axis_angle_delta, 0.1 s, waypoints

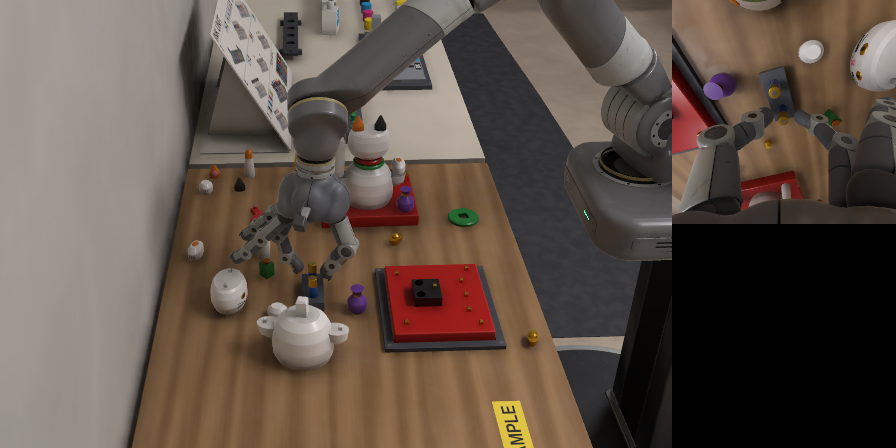R 639 172 53, 5 -1 -100, 95 -31 5, 27, tips 0 -26 176, 30 119 162, 0 24 178, -30 125 157. Base. Camera 647 1365 904, -3 -84 -54, -100 4 0

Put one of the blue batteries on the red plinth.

position: 0.0 0.0 0.0; rotation: -0.96 -0.19 0.22 0.4; gripper: 1.7; thumb: 0.0 0.5 0.0; index: 0.0 0.6 -0.6; middle: 0.0 -0.5 0.0; ring: 0.0 0.0 0.1
